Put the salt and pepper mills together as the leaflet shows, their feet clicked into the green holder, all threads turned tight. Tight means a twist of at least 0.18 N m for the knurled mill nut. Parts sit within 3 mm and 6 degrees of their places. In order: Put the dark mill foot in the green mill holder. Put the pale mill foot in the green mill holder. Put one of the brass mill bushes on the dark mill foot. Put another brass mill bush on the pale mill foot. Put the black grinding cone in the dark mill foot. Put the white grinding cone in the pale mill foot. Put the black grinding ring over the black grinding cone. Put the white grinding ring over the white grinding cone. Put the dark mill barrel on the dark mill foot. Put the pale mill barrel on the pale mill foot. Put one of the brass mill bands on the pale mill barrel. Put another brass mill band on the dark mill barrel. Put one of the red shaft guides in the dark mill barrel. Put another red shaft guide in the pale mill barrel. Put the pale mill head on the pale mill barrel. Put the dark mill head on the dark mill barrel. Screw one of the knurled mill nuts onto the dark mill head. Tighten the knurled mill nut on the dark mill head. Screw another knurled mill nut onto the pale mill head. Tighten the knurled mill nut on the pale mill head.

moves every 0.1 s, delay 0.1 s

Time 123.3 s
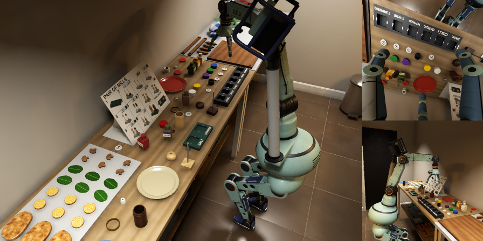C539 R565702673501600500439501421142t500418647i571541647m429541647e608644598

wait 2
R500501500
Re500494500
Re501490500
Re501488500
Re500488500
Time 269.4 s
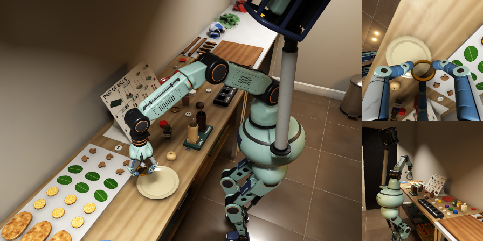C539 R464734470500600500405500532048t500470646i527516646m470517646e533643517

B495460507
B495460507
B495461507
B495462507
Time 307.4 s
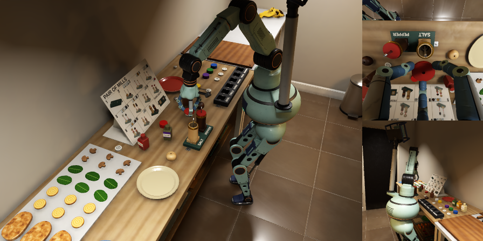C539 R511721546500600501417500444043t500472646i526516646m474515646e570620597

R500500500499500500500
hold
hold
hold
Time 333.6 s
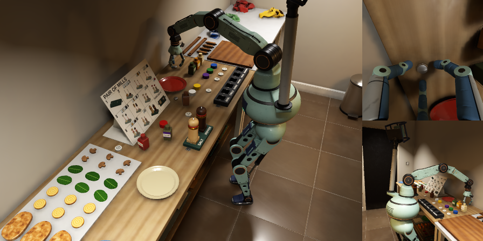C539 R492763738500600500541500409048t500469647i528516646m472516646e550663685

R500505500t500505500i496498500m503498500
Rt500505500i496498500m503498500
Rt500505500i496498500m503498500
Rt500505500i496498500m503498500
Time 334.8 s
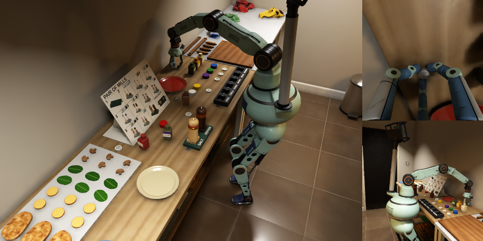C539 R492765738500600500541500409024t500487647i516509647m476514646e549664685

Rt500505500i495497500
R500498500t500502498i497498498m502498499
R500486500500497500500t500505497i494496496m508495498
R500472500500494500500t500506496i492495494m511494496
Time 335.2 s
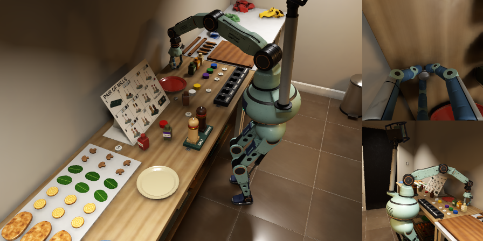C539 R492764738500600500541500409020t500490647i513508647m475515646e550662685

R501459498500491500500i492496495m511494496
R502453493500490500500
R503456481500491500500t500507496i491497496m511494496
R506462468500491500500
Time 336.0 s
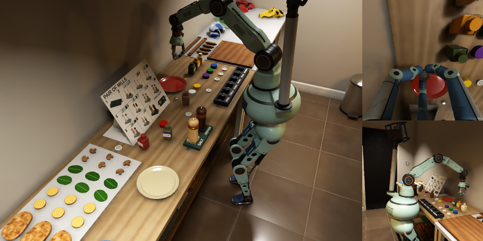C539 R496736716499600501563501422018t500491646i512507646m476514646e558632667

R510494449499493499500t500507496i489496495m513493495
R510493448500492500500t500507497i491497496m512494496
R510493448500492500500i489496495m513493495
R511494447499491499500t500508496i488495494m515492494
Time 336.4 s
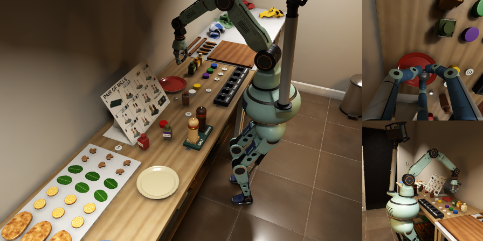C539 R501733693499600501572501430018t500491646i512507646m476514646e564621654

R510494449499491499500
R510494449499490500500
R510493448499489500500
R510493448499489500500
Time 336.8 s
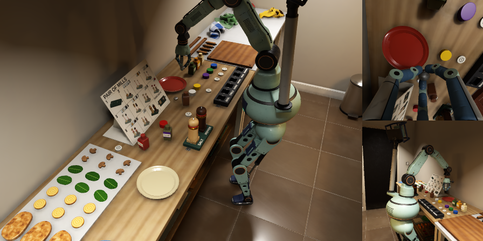C539 R506731671499600501581501441018t500491646i512507646m476514646e571614644

R510493448499489499500
R510494450500488499500
R510494449500488500500
R510493448499487500500
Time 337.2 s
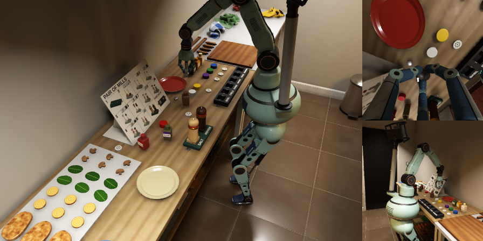C539 R511728648500600501590501457018t500491646i512507646m476514646e577609634

R510493449499486500500
R510494449499486499500
R511494448499486499500
R510494447499486500500
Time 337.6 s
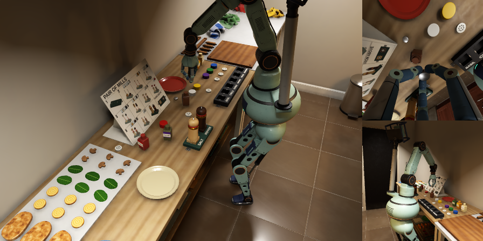C539 R516725625500600501597500477018t500491646i512507646m476514646e583607628

R510494448499486500500
R510494449499485499500
R510493448499485499500t499507496i488496494m515492493
R510494448499485500500
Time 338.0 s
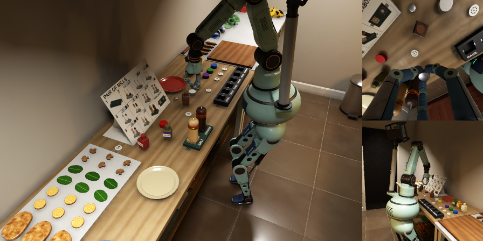C539 R520722602500600501600500499018t500491646i512507646m476514646e585606622

R510494448499486500500
R511494447499487500500
R510495447499488499500
R509497451499489499500
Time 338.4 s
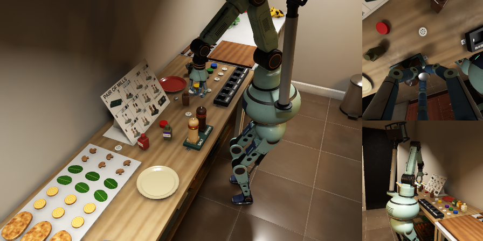C539 R525720579499600501598501520018t500491645i512507646m476514646e585607615

R507503462499491500500
R505508476499494500500
R502507488499497500500t499505498i490498496m513494495
Rt499503499i492499497m511495496
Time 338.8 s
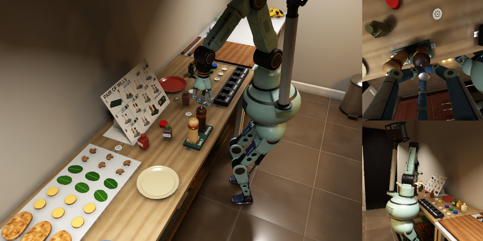C539 R528721565500600501595500531018t500491645i512507646m476514646e583609610

Rt499503499
R500500501t499504498m512494495
Rt499504498
hold
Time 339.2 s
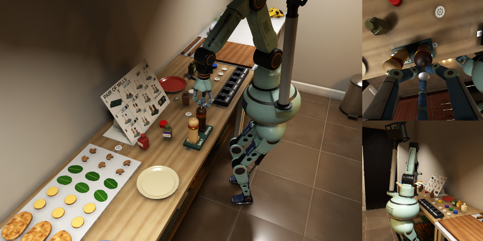C539 R528722565499600500595501531018t500490646i512507646m477514646e583609610

hold
R499500501500500499500
R497501502
R496502503
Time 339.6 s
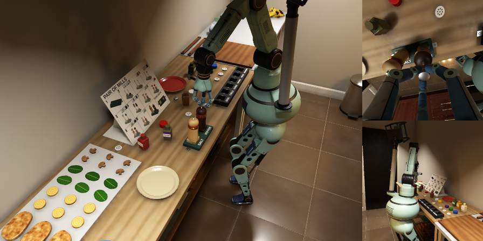C539 R528722565500600500595500531018t500490646i512507646m477514646e582609610

R496501503
R496501503
R496501503
R496502503
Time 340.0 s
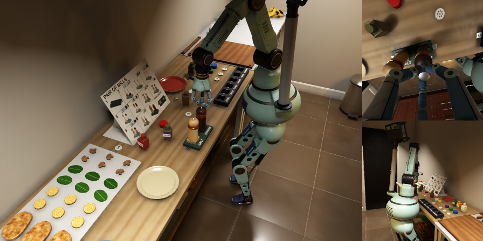C539 R526722566500600500595500531018t500490646i512507646m477514646e581610610

R497503503
R498504501
R500504500
R500504500
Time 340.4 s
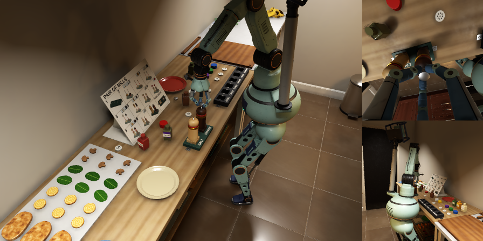C539 R525724567500600500595500531018t500490646i512507646m477514646e580610610

R500505500
R500505500
R500505500
hold
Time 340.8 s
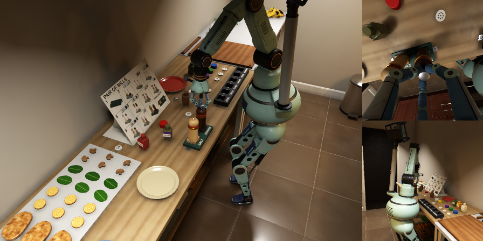C539 R525726567500600500595500531018t500490646i512508646m477514646e579611609

Rt499505498i491498496m513493495
R500500500t499506497i489497495m515492494
Rt499506497
Rt499506497
Rt499506497m514493494
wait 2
R501500502501524500500t499504498i492498496m511494495
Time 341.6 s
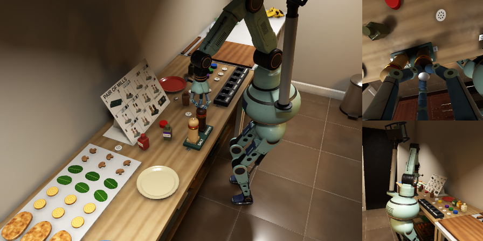C539 R525726567500600500595500531018t500490646i512508646m477514646e579611609

R502500504501549500500t499504498
R504500504500557500500t499505498m512493495
R504500503500557500500t499506497i490498495m514492494
R505500502500559500500t499507497i489497495m515491494
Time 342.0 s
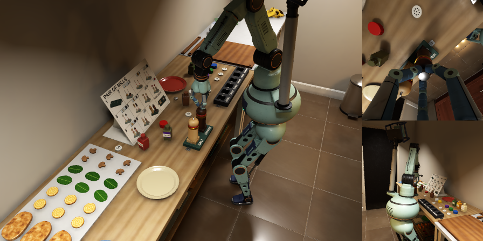C539 R526726568500600500589500454018t500490646i512507646m476514645e580610610

R505500501500559500500t499508496i488497494m516491493
R505500500500558499500t499507496m515491493
R505500499500557499500t499507497m515491494
R504500498500558500500t499507497
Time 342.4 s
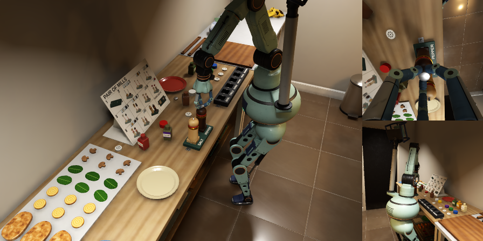C539 R528726568500600500521500402018t500491646i512507646m477514645e581610610

R504500497500558500500t499507497
R503500496500558499500
R502500496500558499500
R501500495500558500500
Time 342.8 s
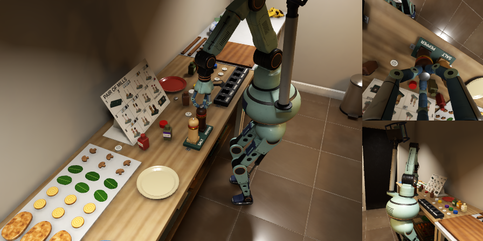C539 R530726567500600500438500422018t500491646i512508646m477515646e582610610

R500500495500558500500
R499500496500559499500
R498500496500558499500
R497500497500558500500
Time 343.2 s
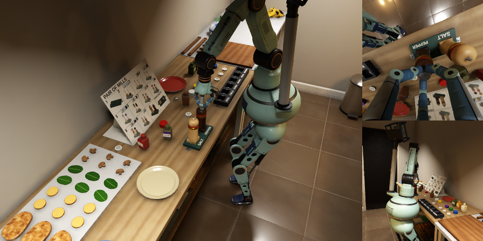C539 R529726564501600500400501498018t500491646i512508646m477515646e581610608

R496501497500558500500
R495501498500558500500
R495500500500558500500
R495500501500558500500
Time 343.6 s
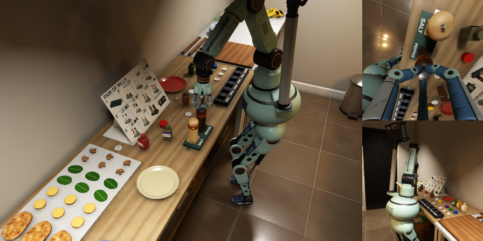C539 R527726564500600500435500576018t500491646i512507646m477514646e580611608

R495501502500558499500
R496501503500558499500
R497500503501558500500t499507496i488498495
R497500504501559500500
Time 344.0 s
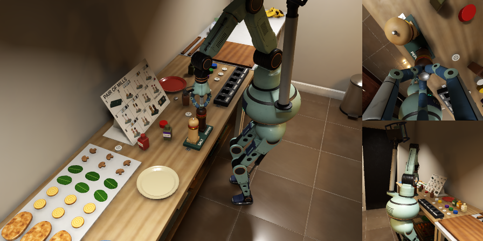C539 R525726564501600500517500599018t500490646i512507646m477514646e579612608

R498501505500555500500
R499500503500534500500
R500500501501511500500
Rt499506497i491499496m512492494
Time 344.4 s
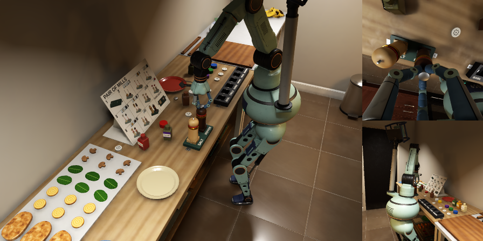C539 R525726566501600500564499577018t500490646i512507646m477514646e579612608

Rt499504498i493500498m510494496
Rt499503498i495500498m508495497
R500501500500499500500t500501499i498500499m503498499
R500501500500494500500t500499500i501500500m499501500
R502500500499475500500t500497500i502502500m497502500
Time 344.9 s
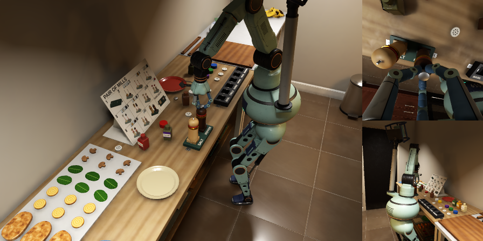C539 R525726566501600501563499578019t500489646i513508646m476514646e579612608

R503500501499455500500t500495500i504503500m496503500
R504499501500447500500t500486500i508505500m493504501
R504499501500445500500t500486500m497502501
R504499501500446500500t500487499m501499500
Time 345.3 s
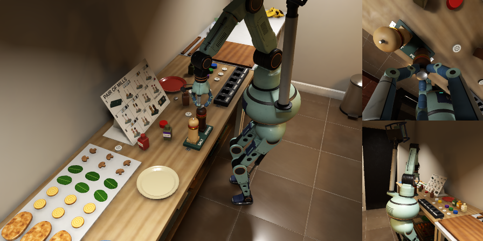C539 R526726566501600501502499600034t500479647i518511646m471517646e579611609

R504499501499444500500t500496500i502501501m506497500
R502500500499444500500t500502500m508496500
R500500500500446500500
R500500500500446500500
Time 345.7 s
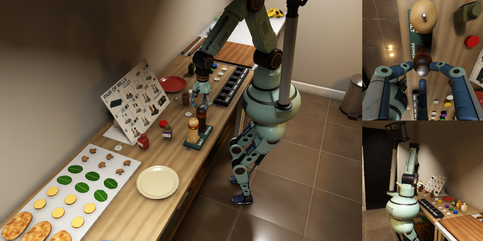C539 R527726566500600500426500567037t500473646i521513647m476514646e580611609

R500500500499445500500
R500500500499444500500
R500500500500445500500
R500500500500444500500
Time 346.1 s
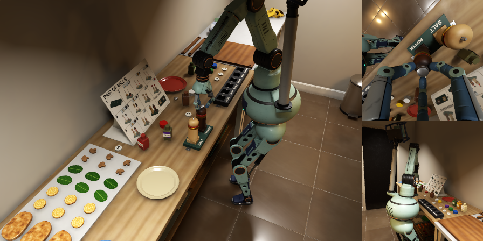C539 R527726566501600500400501490034t500475646i521513647m478513646e580611609

R500500500500445500500
R500500500500445500500
R500500500500446500500
R500500500499445500500
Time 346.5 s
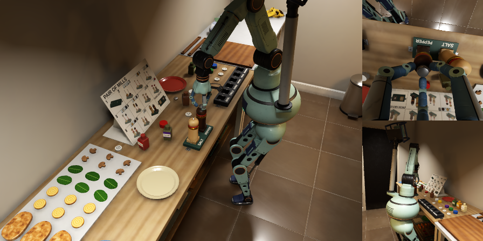C539 R527726566501600501441501419034t500475646i521513647m478513646e580611609

R500500500499445500500
R500500500500445501500
R500500500500446501500
R500500500500445500500
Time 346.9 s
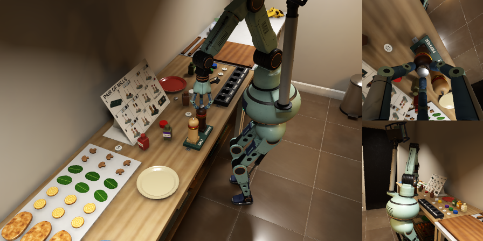C539 R527726566500600500521500402034t500475646i521513647m478513646e580610609

R500500500500445500500
R500500500500445500500
R500500500500445500500
R500500500500445500500
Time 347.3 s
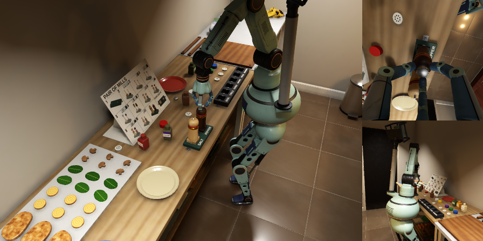C539 R527726566500600500587500450034t500475646i521513647m478513646e580611609

R500500500499445500500
R500500500499445500500
R500500500500449500500
R500500500500468500500
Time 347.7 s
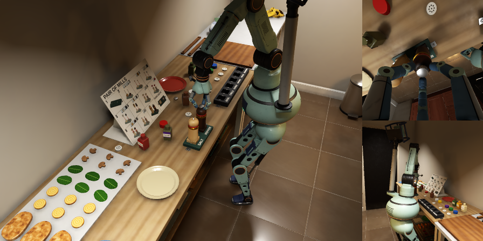C539 R527726566501600500595499530034t500475646i521513647m478513646e580611609

hold
hold
hold
R500500500500501501500t500504500i495497499m504497500
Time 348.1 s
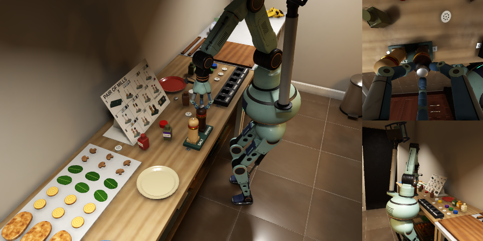C539 R527726566501600500588499547034t500475646i521513647m478513646e580611609

hold
R501500500500501501500t500504500i496497500
Rt500504500i496497500m504498500
R500500500500502500500t500504500m504498500
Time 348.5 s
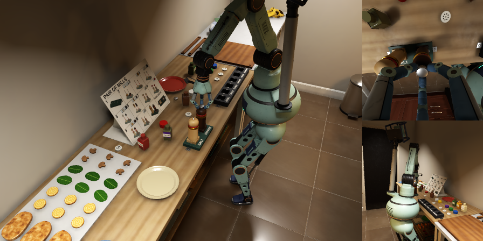C539 R527726566499600500589500546025t500479647i517510647m482510647e581610609

R500500500500506500500t500499500i496497500m504498500
R500500500500524500500t500503499i496498498m504498498
R500500500499544500500t500508497i490494495m509494495
R499500500499553500500t500514494i484493491m514490491
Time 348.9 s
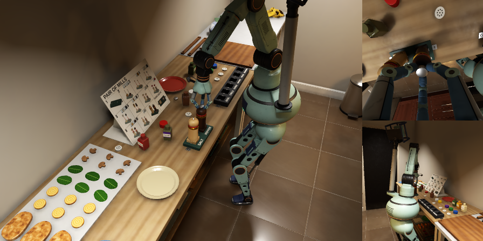C539 R527726566499600500599501511022t500480647i516508647m484510647e581610609

R499500500500554499500i483493491m515489491
R500500500500555499500
R500499500500555500500m515488491
R500499500500556500500i483494491
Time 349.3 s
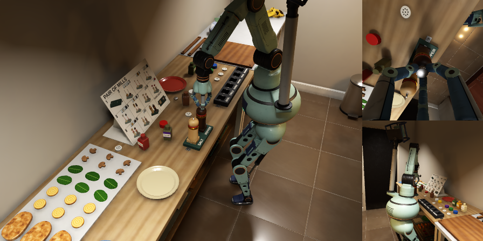C539 R527726566500600500576500435020t500482646i515507646m484511646e581610609

R499499500500556500500
R499499500500555500500
R499499500500556500500
R499499500499555500500
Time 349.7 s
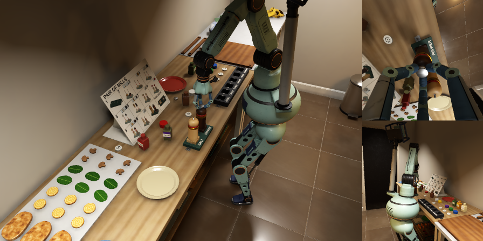C539 R527726566499600500502500400020t500482646i515508646m484510646e581610609

R499499501499555500500
R499499501500556499500i483495491m514487491
R499499501500555499500
R499499501500555500500
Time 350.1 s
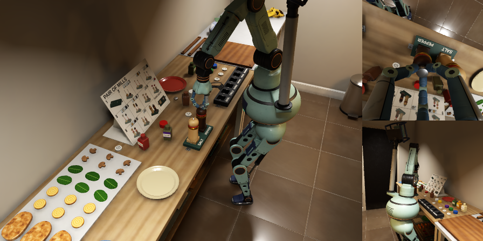C539 R527726566500600500427500432020t500482646i515508646m484510646e580610609

R500499502500555500500
R500500502500555500500
R500500502500555500500
R500499502500555500500
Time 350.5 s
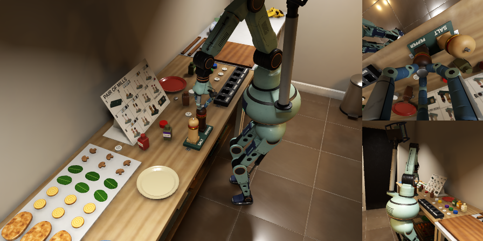C539 R527726566499600500400499509020t500482646i515508646m484510646e580610609

R500499502499555500500t500510495i482496491
R501500502499554500500
R501500502500555499500
R501499501500555499500
